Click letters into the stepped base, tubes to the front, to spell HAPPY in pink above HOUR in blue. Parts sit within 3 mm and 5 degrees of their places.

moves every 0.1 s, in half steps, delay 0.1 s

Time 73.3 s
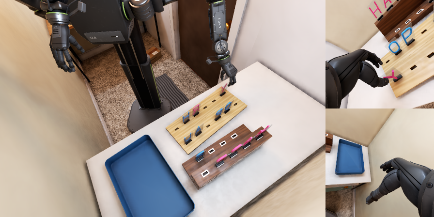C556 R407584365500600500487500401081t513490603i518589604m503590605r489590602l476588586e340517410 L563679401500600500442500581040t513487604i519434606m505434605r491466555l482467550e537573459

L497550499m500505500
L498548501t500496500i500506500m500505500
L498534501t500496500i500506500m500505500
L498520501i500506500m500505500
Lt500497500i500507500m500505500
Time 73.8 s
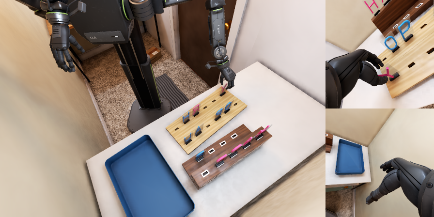C556 R407584365500600501487500401081t513490603i518589604m503590605r489590602l476588586e340517410 L563688401500600500442500581025t513481604i519443606m505442605r491466555l482467550e537582458

Lt500496500i500507500m500505500
Li500507499m500505500
Lt500496500i500507499m500505500
Lt500496500i500506500m500505500
Lt499496500i500505500m500505500
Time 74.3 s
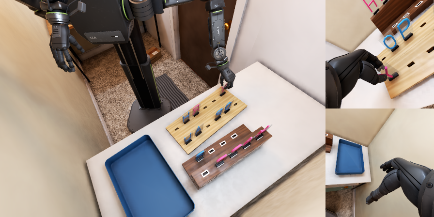C556 R407584365500600500487500401081t513490603i518589604m503590605r489590602l476588586e340517410 L563688400500600500442500581012t513476604i520453605m505449606r491466555l482467550e537582458

Lt499496500i500504500m500506500
L498494504t500495500m500506500
L498468504t500495500m500505500
L497438499t500497500
L491404487t502482493i497511496m499508495r500500499l500500499
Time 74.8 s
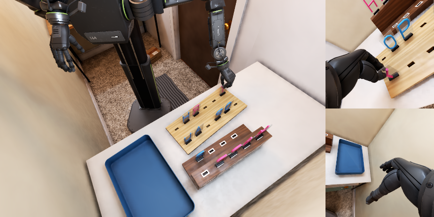C556 R407584365500600500487500401081t513490603i518589604m503590605r489590602l476588586e340517410 L563686401500600500442500581002t513471605i520457606m505457606r491466555l482467550e537578459

L482386469t505466480i494520490m498516488r500500497l501500498
L467392438499502498500t508456467i492525484m498522482
L453412409497504499500t508458468m498521484l501500498
L445436388496504498500t508457468i491525484m497522484r500500498l501500498
L441452379496504498500r500500498
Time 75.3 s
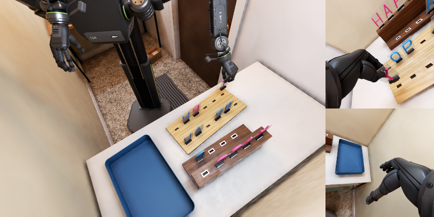C556 R406584365500600500487500401081t513490603i518589604m503590605r489590602l476588586e340517410 L557664387501600499443501582000t512468603i520459605m505458605r491466552l483467547e537560450

L437462376496504498500r500500498l500500498
L437466376494504499500
L437470376494504499500r500500498l500500498
L436472375494504499500
L436474375495504496500
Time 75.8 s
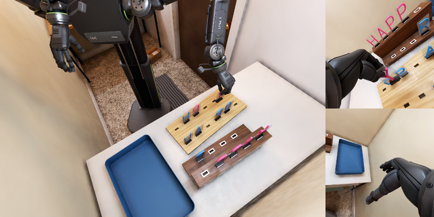C556 R407584365500600500487500401081t513490603i518589604m503590605r489590602l476588586e340517410 L544658360502600497445504583000t512468604i520459605m506458605r492466550l482467545e538563436

L438476374493504497500m497523483r500499498l500499499
L438478374493504497500
L439478375494504499500
L436480375496504498500
L438480374495504496500
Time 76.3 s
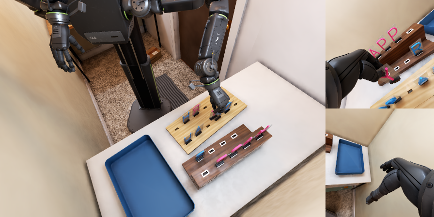C556 R407584365500600500487500401081t513490603i518589604m503590605r489590602l476588586e340517410 L533654335504600494447507585000t512468604i520459605m505458605r492465548l482466544e539580422

L438480374495504496500
L438480374493504497500
L438482374493504497500
L438484371493504497500
L443486370
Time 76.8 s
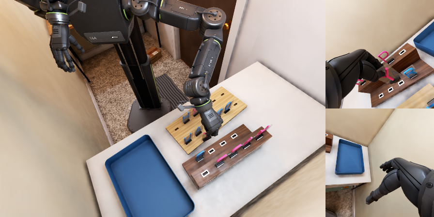C556 R407584365500600500487500401081t513490603i518589604m503590605r489590602l476588586e340517410 L520650308505600491450510586000t512468604i520459605m505458605r492465548l482466544e529599401

L453488371
L481498382
L507506400
L518508439
L515502471
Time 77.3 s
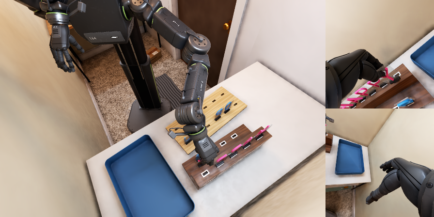C556 R406584364500600500487500401081t513490603i518589604m503590605r489590602l476588586e340517410 L515651282505599491451510586000t512468604i520459605m505458605r492465548l482466544e511605382

hold
hold
hold
hold
L500506500497496499500
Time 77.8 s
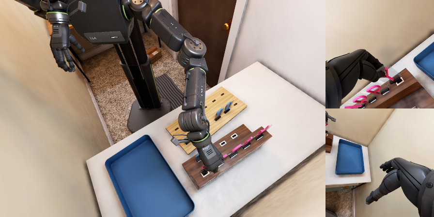C556 R407584365500600500487500401081t513490603i518589604m503590605r489590602l476588586e340517410 L516651280506599490451512586000t512468604i520459605m505458605r492465548l482466544e510605381

L501514497496492500500
L500520500
L498520501498494501500
L499514503
L499510503
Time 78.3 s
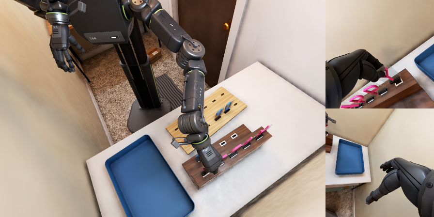C556 R407584365500600500487500401081t513490603i518589604m503590605r489590602l476588586e340517410 L516654280505599488447513584000t512468604i520459605m505458605r492465548l482466544e509607380

L499508503
L498506504e496498498
L498506504e496498498
L498506504e495498496
hold
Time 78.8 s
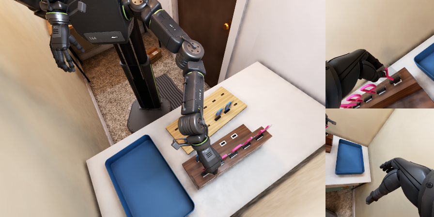C556 R407584365500600500487500401081t513490603i518589604m503590605r489590602l476588586e340517410 L516656280505599488447513584000t512468604i520459605m505458605r492465548l482466544e508607380

hold
hold
hold
L497514502
L498530504
L498540504
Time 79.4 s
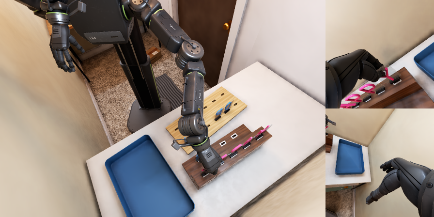C556 R407584365500600500487500401081t513490603i518589604m503590605r489590602l476588586e340517410 L516658280505599488447513584000t512468604i520459605m505458605r492465548l482466544e507608380

L499534503
Lt509459469i490526483r500499499l500499499
Lt508458469i491525485m497523483
L499520503
L499510503
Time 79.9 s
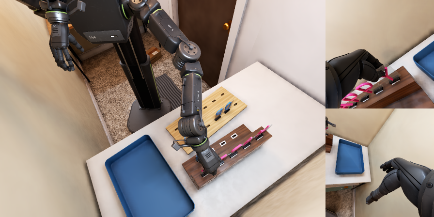C556 R406584365500600500487500401081t513490603i518589604m503590605r489590602l476588586e340517409 L516660280505599487447514584000t512467603i520458605m505457605r492465547l482465543e506608379

L501500502
L499492503
L499492503
hold
L498492504
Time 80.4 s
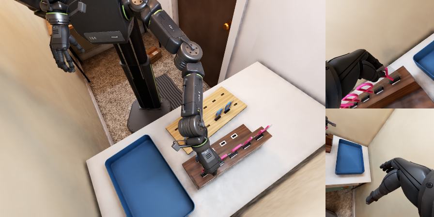C556 R407584364500600501487501401081t513490603i518589604m503590605r489590602l476588586e340517410 L516660280505599489447512584000t512468603i520459605m505458605r492465547l482465543e507608380

hold
hold
L498496504t506464478i493519490m498518488
L498498504t502487495i498507497m499506496
Lt500501500i500499500m500499500
L498494504t500501500m500499500
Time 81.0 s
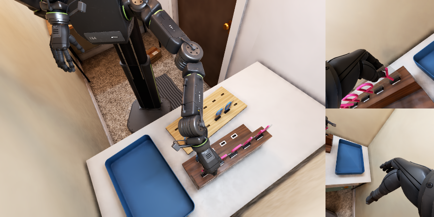C556 R407584365500600500487500401081t513490603i518589604m503590605r489590602l476588586e340517410 L516660280505599488447513584000t512469604i521458606m505457605r492465547l482465543e507608380

L498472504t500501500i500498501m500499500
L497450507t500501499i500498500m500498499
L494446535t500504499i499494499m500494499r500500501l500500501
L487462568t500510500i500487500m500489500r500502503l501502502
L482492602504498502500t500514501i499482499m500484500r500501505l501502504e575492573
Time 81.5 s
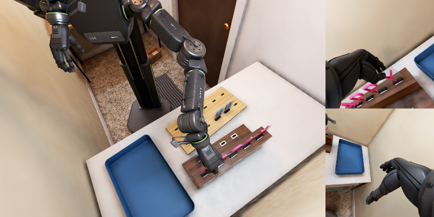C556 R406584364500600501487501401081t513490603i518589604m503590605r489590602l476588586e340517410 L515652284506599488447513584011t512474603i520451605m505450605r492465548l482466544e513606384

L479518618507498503500t500515501i500482500m500484500r500501503l500501503e572488575
L478536626509496503500t501509501i500489500r500500502l500500502
L477544627509496503500t501504500m500495500r500500502l500499503
L477546627508496505500i500499500
L475546628508496505500t500499500l500500502
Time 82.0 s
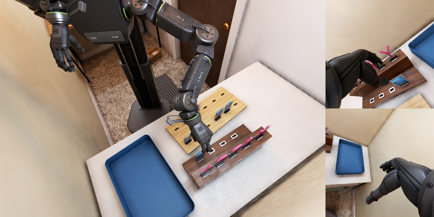C556 R407584365500600501487501401081t513490603i518589604m503590605r489590602l476588586e340517410 L511659309504600492445509583040t513487604i520434606m505434605r492466553l482466548e527603401

L476546629508496505500r500500502
L476548629510496505500
L478548628l500500501
L477550627508498505500r500500501
L478550626508498505500l501501501
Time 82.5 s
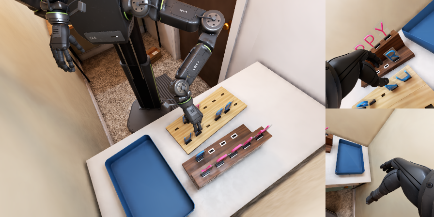C556 R407584365500600501487501401081t513490603i518589604m503590605r489590602l476588586e340517410 L507669335502600497443504582040t513487605i520434605m505434605r492466555l482467550e535597413

L477552624
L481550612
L482546595503498501500
L488530560
L493516530
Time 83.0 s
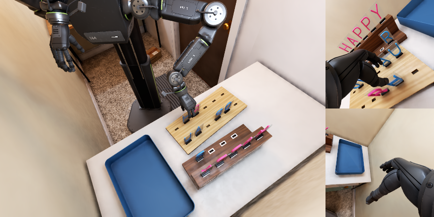C556 R407584365500600500487500401081t513490603i518589604m503590605r489590602l476588586e340517410 L503679357501600499442501581040t513487605i520434605m505434605r492466555l482468550e537594418

hold
hold
hold
hold
L498516501t500495500i500505500m500505500
L497536499
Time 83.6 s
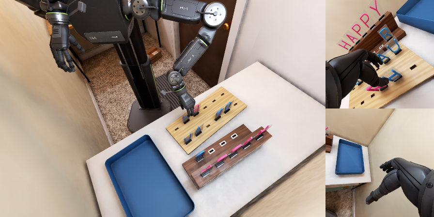C556 R407584365500600500487500401081t513490603i518589604m503590605r489590602l476588586e340517410 L503680358500600500442500581038t513486605i520435605m505435605r492466555l482468550e537594419

L497550499t500495500i500505500m500505500
L500548500t500496500i500505500m500505500
L499536503t500496500i500505500m500505500
L499522503t500496500i500505500m500505500
Lt500496500i500505500m500505500
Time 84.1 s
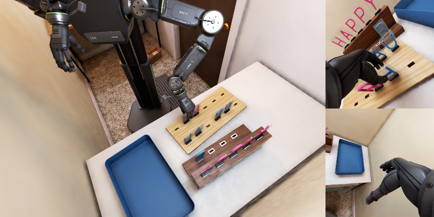C556 R407584364500600501487501401081t513490603i518589604m503590605r489590602l476588586e340517410 L503689357500600500442500581023t513479605i520443605m505444605r492466555l482468550e535601418

Lt500495500i500505500m500505500
Li500505500m500505500
Lt500495500i500506500m500505500
Lt500495500i500506500m500505500
Lt500495500i500506500m500505500
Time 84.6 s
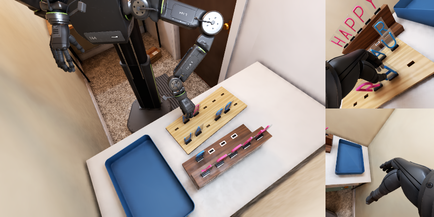C556 R407584365500600500487500401081t513490603i518589604m503590605r489590602l476588586e340517410 L503689357500600500442500581007t513472605i520452606m505452605r492466555l482468550e535601418

Lt500495500i500506500m500505500
L497494502t499495500i500505500m500505500
L497470502t499495500m500504500
L498442501t501489496i498506497m500504497
L505408492500502500500t504471485i495515493m499513492r500500498l500500498
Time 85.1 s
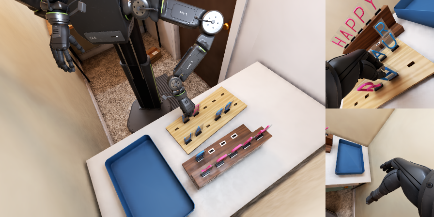C556 R407584365500600501487501401081t513490603i518589604m503590605r489590602l476588586e340517410 L503686357500600500442500581001t513469605i521456606m505456606r492466555l482468550e536599418

L514386484t507458470i493522487m498520485
L529378474497504499500t508457466i492523486m498522484r500500497
L545382466495504496500t509457466i491524486m499524483l501500498
L568402461493506497500t509458467i491525485r500500498
L590426459493506497500r500500498l501500498
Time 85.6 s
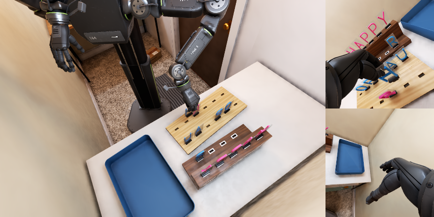C556 R407584365500600500487500401081t513490603i518589604m503590605r489590602l476588586e340517410 L512661350502600497444503583000t512466604i520457606m505455605r492466552l483468547e539581422

L610458460493506497500i492526484r500500498l500500498
L623482462492506495500
L627504464494506494500r500500498l500500498
L626518467494506494500
L624532468492506495500
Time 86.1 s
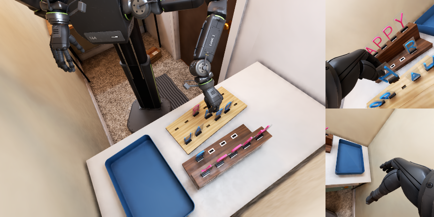C556 R407584365500600500487500401081t513490603i518589604m503590605r489590602l476588586e340517410 L535659343504600494448507585000t512466604i520457606m505456605r492466549l483467545e539573425

L621542467492506495500r499499499l500499499
L614554463492504495500
L601564457495504496500
L577570453
L553568457m498524482r500499499l500499499
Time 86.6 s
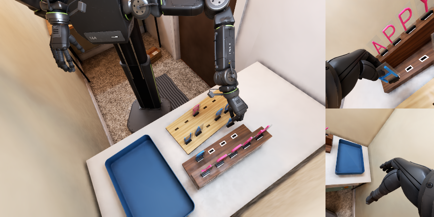C556 R407584365500600500487500401081t513490603i518589604m503590605r489590602l476588586e340517410 L559670334505599489451512586000t512466604i520457606m505456605r491466548l482467544e538586420

L527550468
L509526485
hold
hold
hold
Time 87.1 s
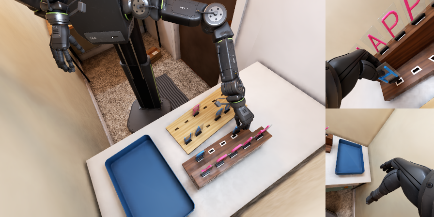C556 R406584365500600500487500401081t513490603i518589604m503590605r489590602l476588586e339517410 L562676329506599489451512586000t512466604i520457606m505456605r492465547l482466543e536594416

hold
hold
hold
L498498501
hold
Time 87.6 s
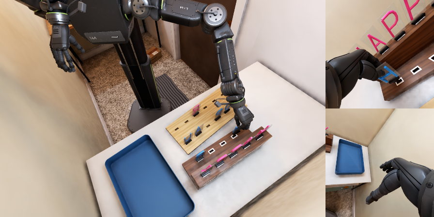C556 R407584365500600501487501401081t513490603i518589604m503590605r489590602l476588586e340517410 L563677329506599489451512586000t512466604i520457606m505456605r492465547l482466543e536595416

hold
L498498504
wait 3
L498514504497494502500
L499528503495490503500t509459468i492527483r500499499l500499500e492522488
L498532501495490503500
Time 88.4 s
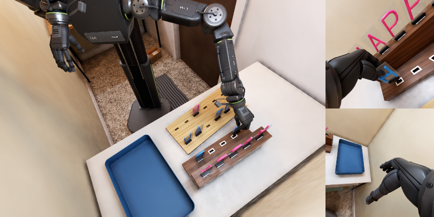C556 R407584365500600500487500401081t513490603i518589604m503590605r489590602l476588586e340517410 L563678329505599489450513586000t512466604i520457606m505456605r492465547l482466543e536596416

L500522500
L497514502
L498508504
L498506504
L498506504
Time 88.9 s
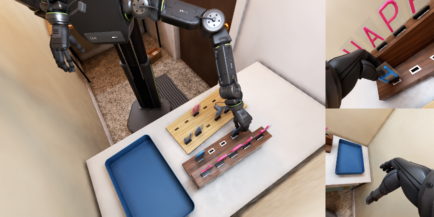C556 R407584365500600500487500401081t513490603i518589604m503590605r489590602l476588586e339517410 L563683329505599487447513584000t512466604i520457606m505456605r492464547l482465543e535599414

hold
L497502502
hold
hold
hold
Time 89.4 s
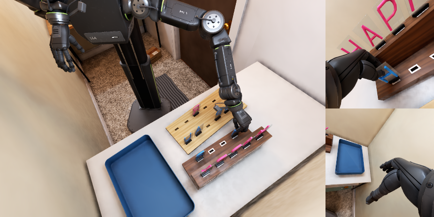C556 R407584365500600500487500401081t513490603i518589604m503590605r489590602l476588586e339517410 L563684329505599487447513584000t512466604i520457606m505456605r492464547l482465543e534600414

hold
hold
L499496503
hold
L498496504
L498496504
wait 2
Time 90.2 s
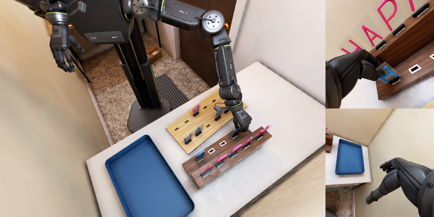C556 R407584365500600500487500401081t513490603i518589604m503590605r489590602l476588586e339517410 L563684329505599487447513584000t512466604i520457606m505456605r492464547l482465543e534600414

L498514504
L498530504
L498540504
L498534504
L496534505t508458467i492525484m498523483
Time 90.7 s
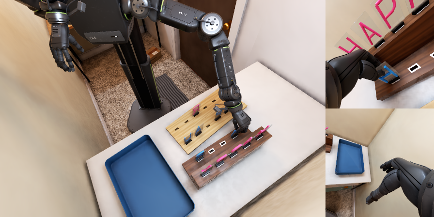C556 R406584365500600500487500401081t513490603i518589604m503590605r489590602l476588586e340517410 L563686329505599486447514583000t513465603i520457606m505456605r492464547l482465543e533603413

hold
L499522503
L499510503
L499502503
L499494503
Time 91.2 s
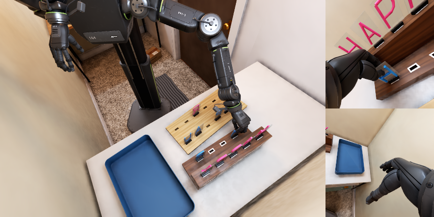C556 R406584365500600500487500401081t513490603i518589604m503590605r489590602l476588586e340518410 L563686329505599486447514583000t512465603i521456606m505455605r492464547l482465543e533603413

L499492503
hold
hold
hold
hold
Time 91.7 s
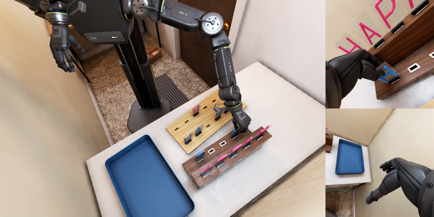C556 R407584365500600500487500401081t513490603i518589604m503590605r489590602l476588586e340517410 L563686329505599487447513584000t512466603i521457606m505455605r492464547l482465543e534602414

hold
L499498503t503475487i496513494m499513493
L499500503t501500500i500501500m500501500
Lt500501500i500499500m500499500
L498496504t500501500i500498500m500498500
L498472504t500501499i500498499m500498499
L498446508t500501499i500497499m500498499
L498434537503498501500t500507500i499491500m500492500r500501503l500502502
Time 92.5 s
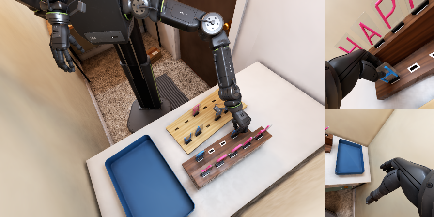C556 R407584364500600501487501401081t513490603i518589604m503590605r489590602l476588586e340517410 L563684329505599487447513584003t513469604i521454605m505453605r492464547l482465543e535599415

L497444576506496501500t500515500i499486500m500487500l500501502
L497466609509496503500t500517501i499483500m500482500r500502506l501502505
L496488631513494506500m500488500l501501503
L497506640517494508500r500500503
L497514640517494508500t500502500r500500502l500500501
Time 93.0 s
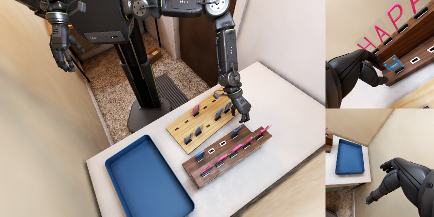C556 R407584365500600500487500401081t513490603i518589604m503590605r489590602l476588586e339517410 L563676350503600494444507582039t513487604i520435605m505434605r492466553l482467547e539579423

L498520627513496506500r500500502l500500501
L498522608508496505500
L497518573r500500502l500500501
Ll500500501
L497504514l500500501
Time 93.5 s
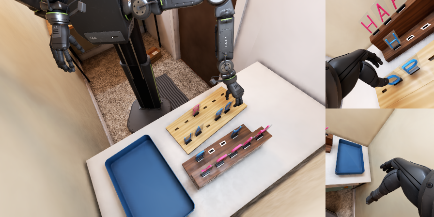C556 R407584365500600501487501401081t513490603i518589604m503590605r489590602l476588586e339517410 L563680369500600499441501581040t513487604i520434605m505434605r492466555l482467548e539573427

Ll500500501
hold
hold
hold
L499516503t500497500i500503500m500502500
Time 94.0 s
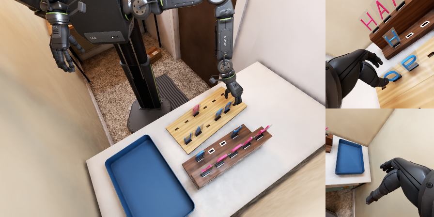C556 R407584365500600500487500401081t513490603i518589604m503590605r489590602l476588586e339517410 L562680370500600500441500581040t513487604i520434605m505434605r492466556l482467550e539573427

L498536501t500495500i500505500m500505500
L498550501i500505500
L498550501t500496500i500505500m500505500
L498536501t500496500i500505500m500505500
L499520503i500505500m500505500
